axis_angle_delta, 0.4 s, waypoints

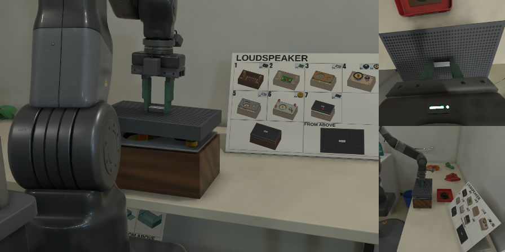R 467 47 177, 0 6 -100, -1 -100 -6, 39. Base. Camera -392 -328 381, 91 32 -26, 32 -95 -1

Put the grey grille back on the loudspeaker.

position: 0.0 0.5 -1.0; rotation: -1.00 -0.04 0.01 1.8; gripper: 2.9
base: 0.0 0.0 0.0
